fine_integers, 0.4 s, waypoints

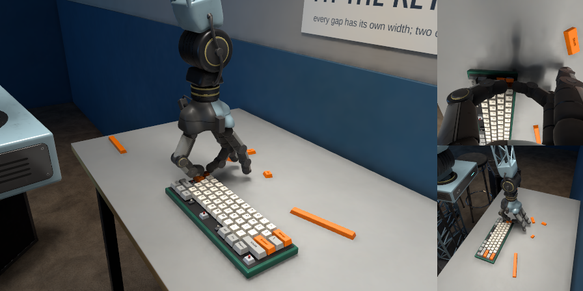R 492 -64 35, 0 1 -100, 99 -12 0, 7, tips 0 -17 158, 30 104 173, 0 13 160, -30 95 176. Camera 46 -631 437, 59 69 -42, 76 -65 1
49199,-6409,3545,-23493,-20784,-32,707,0,-1689,15772,3034,10420,17270,0,1347,16036,-3034,9504,17590

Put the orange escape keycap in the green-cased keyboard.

49214,-6400,3863,-23502,-20787,-44,1129,0,-1845,15783,3034,11027,16882,0,1620,16045,-3034,10188,17247
